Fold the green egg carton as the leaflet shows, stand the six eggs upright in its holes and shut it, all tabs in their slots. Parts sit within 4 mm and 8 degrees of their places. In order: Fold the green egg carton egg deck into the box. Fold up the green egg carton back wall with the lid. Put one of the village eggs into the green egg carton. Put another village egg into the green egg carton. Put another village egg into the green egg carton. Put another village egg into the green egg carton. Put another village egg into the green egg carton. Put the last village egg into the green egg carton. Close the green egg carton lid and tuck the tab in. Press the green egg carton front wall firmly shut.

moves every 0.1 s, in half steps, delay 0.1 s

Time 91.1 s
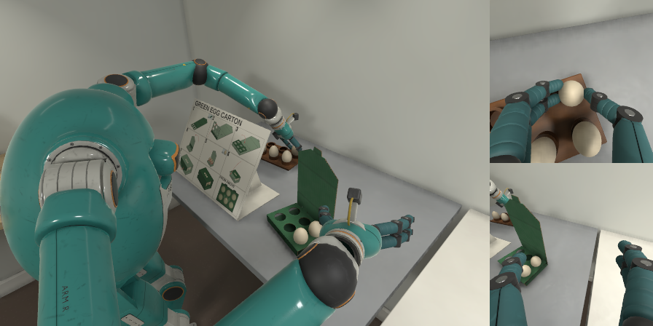C533 R552598350552536578585485450126t500425645i512574647m488574646e457597273 L546649505549584523541500409029t500525645i512481646m488477647e456572523

L494420466500510500500
L492422443499516502500t500492498
L490428425499522502500e503456493
L488432418499524502500
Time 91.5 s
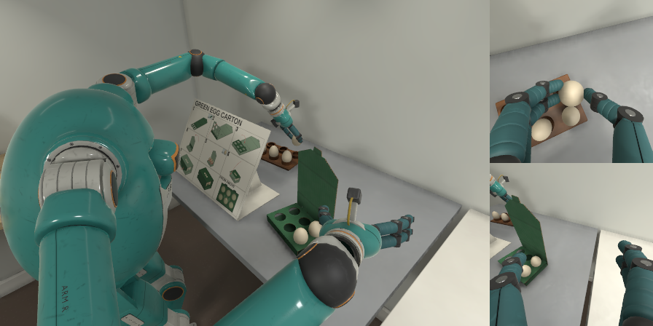C533 R552598350552536578585485450126t500425645i512574647m488574646e457597273 L545632496551584518533500405029t500525645i512481646m488477646e454564525

L487436416499524502500
L488440414499522504500
L489438412499520504500
L487438411499520504500
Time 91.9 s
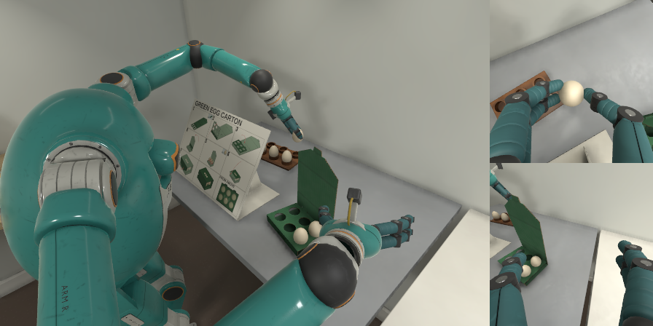C533 R552598350552536578585485450126t500425645i512574647m488574646e457597273 L542618477552585508516500401029t500525645i512481646m488477646e456556522

L486442413499520504500
L487444411499520502500e521466467
L483446410501520503500e523464462
L480450407503520503500e525468458
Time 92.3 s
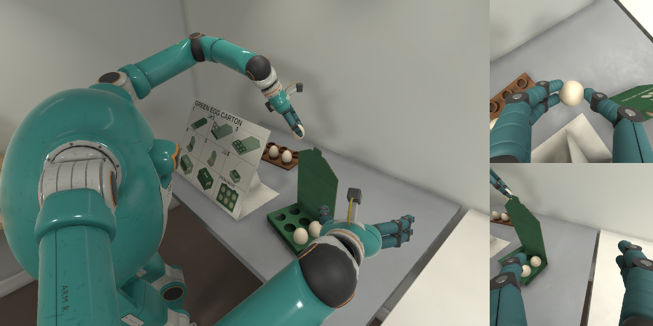C533 R552598350552536578585485450126t500425645i512574647m488574646e457597273 L539605457551586500500500400029t500525645i512481646m488477646e460549515

L479458404503520503500e527472452
L475462403504520501500
L471476403504520501500
L464490403502520501500
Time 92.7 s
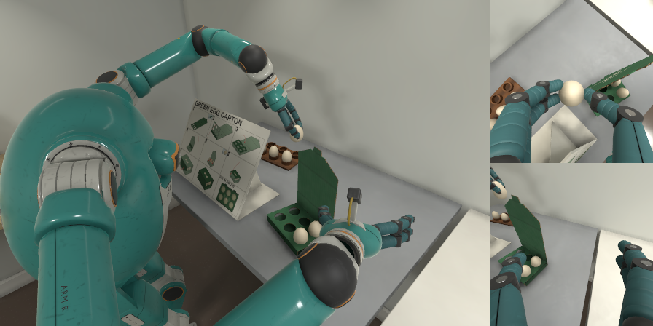C533 R552598350552536578585485450126t500425645i512574647m488574646e457597273 L533596436549587495485503401029t500525645i512481646m488477646e466543505

L462512408500518500500
L464538414498516499500
L474566428496514499500
L484582440497514497500
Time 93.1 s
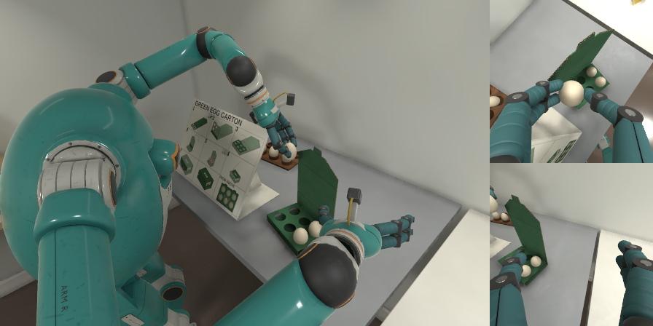C533 R552598350552536578585485450126t500425645i512574647m488574646e457597274 L525601416548587488472503404029t500525645i512481646m488477646e472543494

L494592448495514496500
L499598457495514496500t500491498i500506498e522556476
L503602465495512496500i500507498m500508498
L505600470497510497500t500490497i500508498m500509498
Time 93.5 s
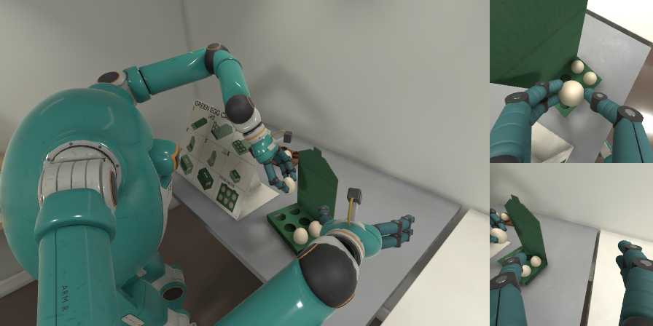C533 R552598350552536578585485450126t500425645i512574647m488574646e457597273 L523622405549585481462501407029t500525645i512481646m488477646e478554488

L506590479497508497500t500488496m500510497
L504578489499506497500
L500546496i500509497
Lt500490498i500507498m500509498
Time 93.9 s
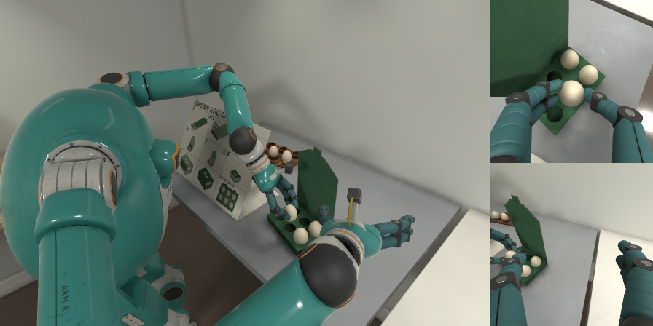C533 R552598350552536578585485450126t500425645i512574647m488574646e457597273 L524641401549584477457500410028t500524645i512481646m488478646e480568484

L500500500t500492498m500508498
Li500506498m500507498
L500502500
L502516501
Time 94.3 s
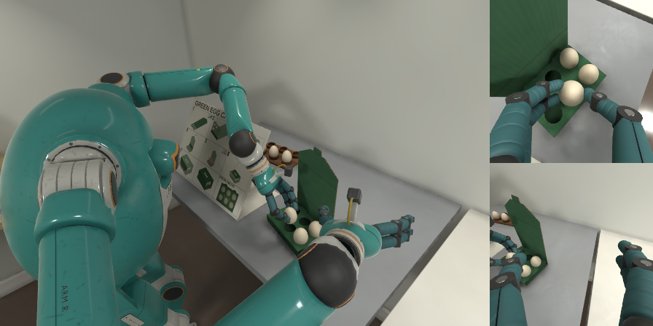C533 R552598350552536578585485450126t500425645i512574647m488574646e457597273 L524641400549584477457500410028t500525646i512481646m488478647e480569484

L502530501
L502530501
L502522501
L500520500
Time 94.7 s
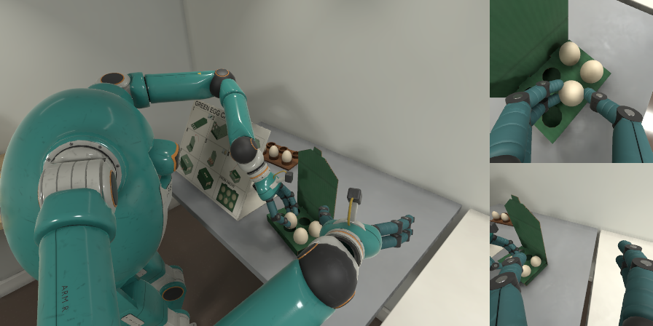C533 R552598350552536578585485450126t500425645i512574647m488574646e457597273 L525646401549584477457500409028t500525646i512481646m488478647e480573483

L498518499
L500512500
hold
hold
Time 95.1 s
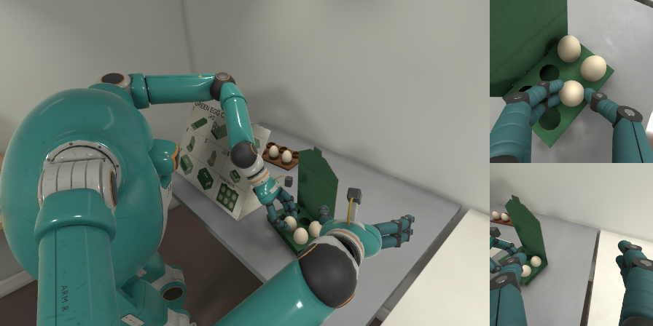C533 R552598350552536578585485450126t500425645i512574647m488574646e457597273 L524649400549584477457500410028t500525646i512481646m488478646e480575483

Lt500493498i500504499m500506499
Lt500498500i500502500m500502500
Lt500501500i500499500m500499500
Lt500502500i500498500m500498500
Lt500503500i500496500m500496500
Lt500503500i500496500m500496500
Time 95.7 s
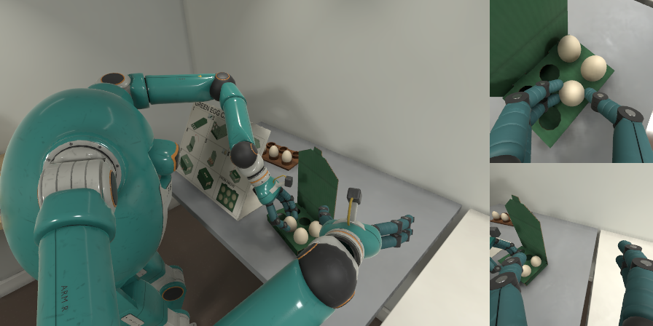C533 R552598350552536578585485450126t500425645i512574647m488574646e457597273 L524649400549584477457500410031t500527646i512481647m488477647e480575483

Lt500503500
hold
L498494499t500499500i500496500
L497464503
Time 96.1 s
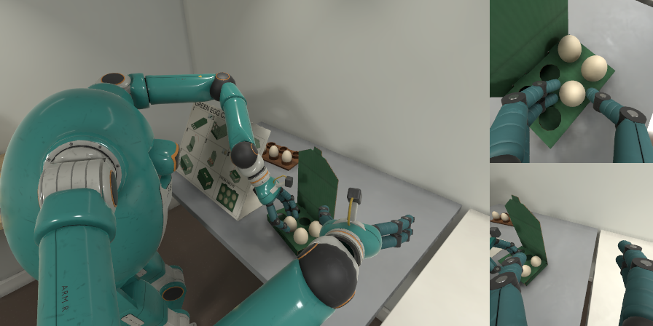C533 R552598350552536578585485450126t500425645i512574647m488574646e457597273 L525650401549584477457500410038t500530646i512477647m488473647e480575483

L493430506e499446513
L491408512502500501500e496428516
L491400518504498501500i500499500e491426518
L493394523504498501500
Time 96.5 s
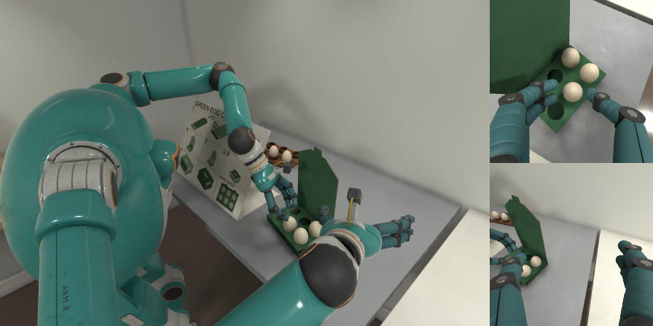C533 R552598350552536578585485450126t500425645i512574647m488574646e457597273 L524639402549584477457500410039t500529646i512473647m488473647e480565486

L495396530506498502500
L497398535
L501400541504500501500
L509410555504498501500
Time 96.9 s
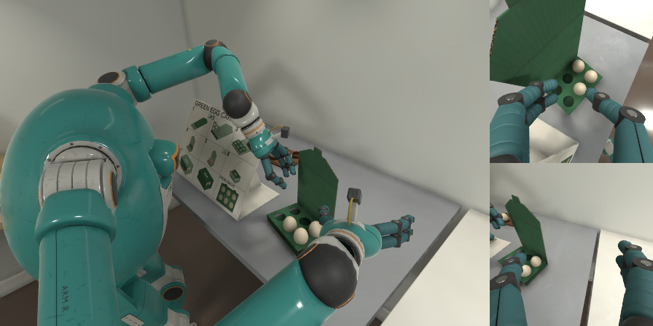C533 R552598350552536578585485450126t500425645i512574647m488574646e457597273 L522613409549585481459504409039t500529646i512473647m488473647e475550492

L519420567501498503500
L529444580499500504500
L537464593496500505500e460494560
L536484602494498504500
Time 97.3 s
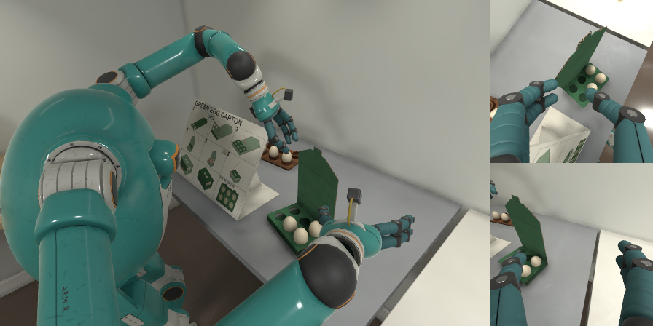C533 R552598350552536578585485450126t500425645i512574647m488574646e457597273 L526597421548586482459504409039t500529646i512473647m488473647e468542502

L530496606493496502500
L521510607493496502500
L513518606495496502500
L503530604496496500500
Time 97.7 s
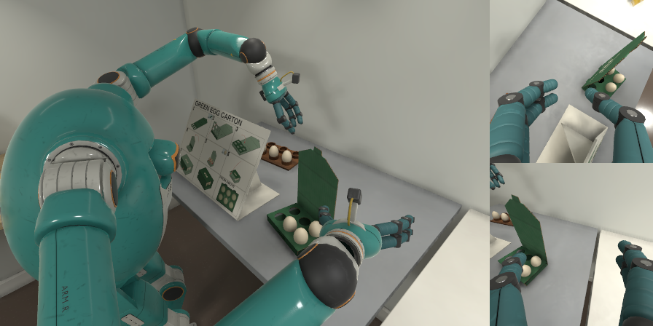C533 R552598350552536578585485450126t500425645i512574647m488574646e457597273 L533595446546586479461498408039t500529646i512473647m488473647e458546516

L494540600
L487550596501498496500e444520547
L483556590e443518542
L478562586503498497500e442522540
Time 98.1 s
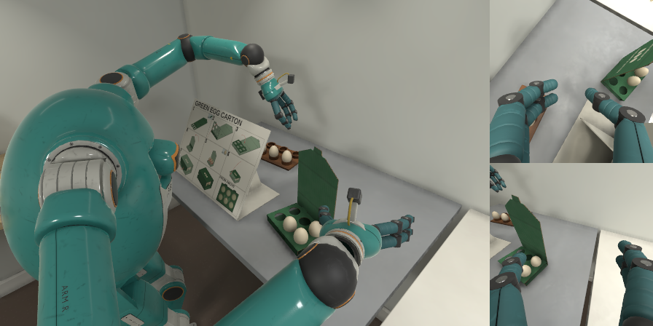C533 R552598350552536578585485450126t500425645i512574647m488574646e457597273 L533603468548585478463497407039t500529646i512473647m488473647e446551528

L474566584503498497500e443526536
L474564584501500496500e446522531
L473566586501500498500
L476564585501498498500
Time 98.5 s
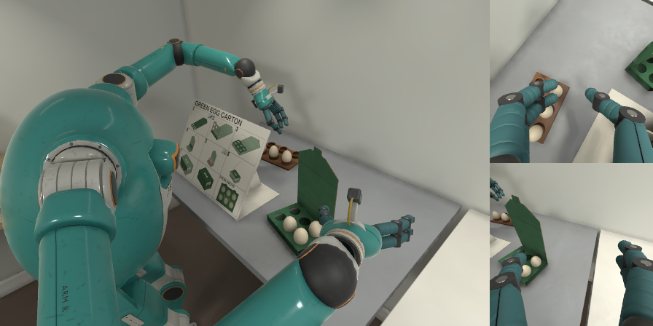C533 R552598350552536578585485450126t500425645i512574647m488574646e457597273 L528617487550584480463499407039t500529646i512473647m488473647e434556536

L479566578
L483572556
L488570536500498500500
L496542516
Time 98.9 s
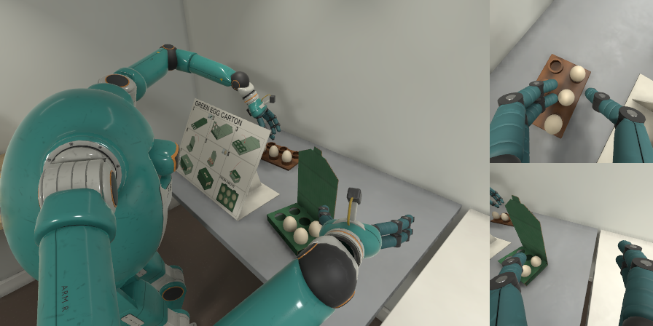C533 R552598350552536578585485450126t500425645i512574647m488574646e457597273 L523632503551584480464500407039t500529646i512473647m488473647e426562540

hold
hold
hold
hold
hold
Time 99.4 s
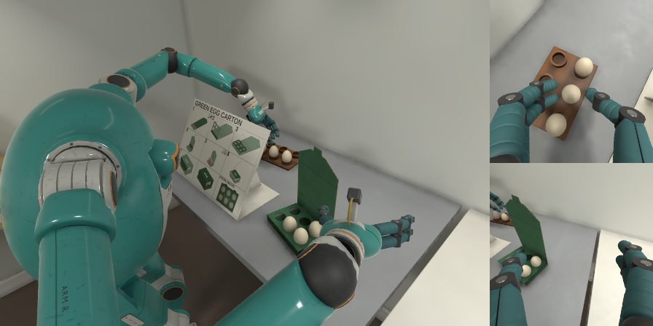C533 R552598350552536578585485450126t500425645i512574647m488574646e457597273 L523638505551584481465500406039t500529646i512473647m488473647e426564540

L501522498t500507500i500493500m500493500
L500542496
L499544497
L500534500
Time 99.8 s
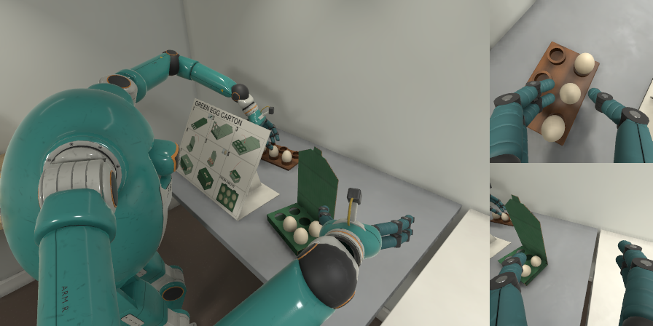C533 R552598350552536578585485450126t500425645i512574647m488574646e457597273 L523643505551584480465499406050t500534646i512467647m488468647e427566540

L500532500i500499500e510508497
L500528500
L502516501
L500506500
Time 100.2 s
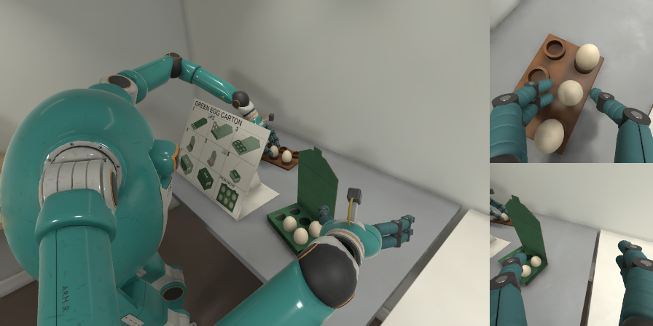C533 R552598350552536578585485450126t500425645i512574647m488574646e457597273 L523650505551584480465499406052t500535646i512466647m488466647e429569539

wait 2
Lt500495500i500504500m500504500
Li500505500m500505500
Lt500494500i500505500m500505500
Lt500494500i500505500m500505500
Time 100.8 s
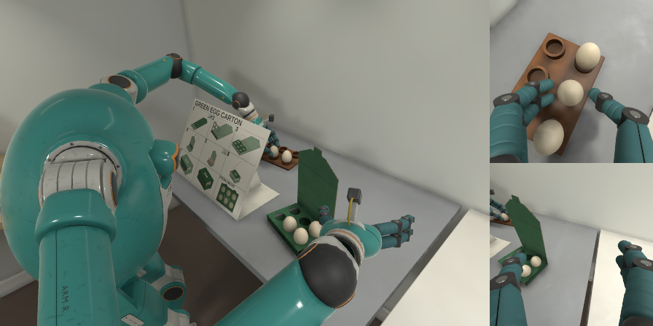C533 R552598350552536578585485450126t500425645i512574647m488574646e457597273 L523650505551584481465499406047t500532646i512469647m488469647e429569539

Lt500494500i500505500m500505500
Lt500494500i500505500m500505500
Lt500494500i500505500m500505500
Lt500494500i500505500m500501500
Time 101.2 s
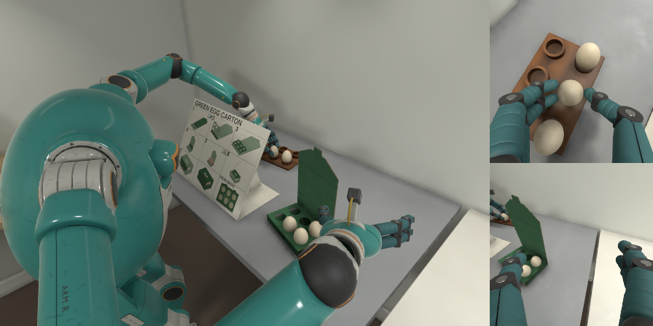C533 R552598350552536578585485450126t500425645i512574647m488574646e457597273 L523650505551584481465500406034t500525646i512474647m488474647e429569539

Lt500499500i500505500
Lt500500499i500505500
Lt500495498i500502499m500504499
Lt500489497i500504498m500507498
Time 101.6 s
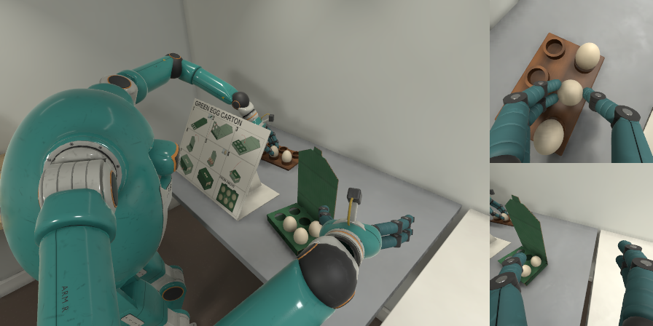C533 R552598350552536578585485450126t500425645i512574647m488574646e457597273 L523650505551584481465500406031t500524646i512478647m488474647e429569539

Lt500488497i500505498m500508498
hold
L500494500i500506498m500508498
L501466496i500507498
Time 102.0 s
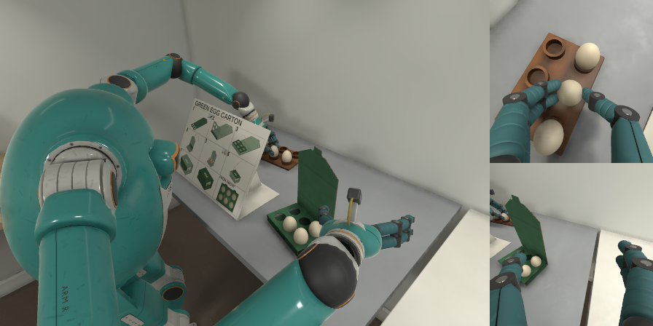C533 R552598350552536578585485450126t500425645i512574647m488574646e457597273 L523650505551584481465499406028t500522646i512478646m488475647e429569539

L504434489t500490497m500509498
L511420466502498501500
L518420443502494501500t500489496
L526426426499494502500
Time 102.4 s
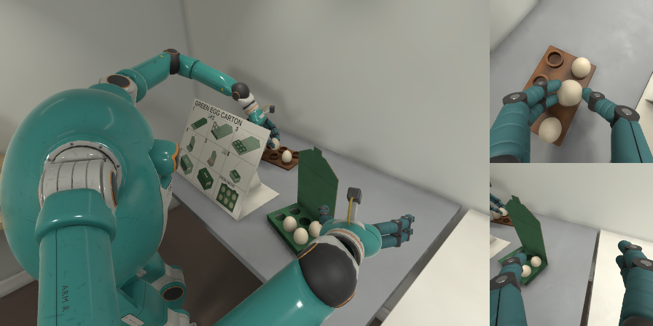C533 R552598350552536578585485450126t500425645i512574647m488574646e457597273 L524638501551584481466500406028t500522646i512478646m488475647e428564539

L529432419499494502500
L528434416499492502500i500508498m500510498e554474471
L527436414499492502500t500489496m500510497e558470466
L527436414499494504500m500511497
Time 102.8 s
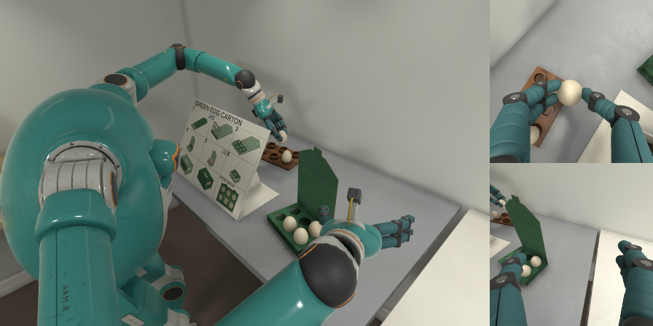C533 R552598350552536578585485450126t500425645i512574647m488574646e457597273 L529623485551585484471500404028t500521645i512478646m488474647e438559534

L524440415499494504500
L521436412499494502500t500488496
L515442410501494503500i500509497
L508446407501496503500
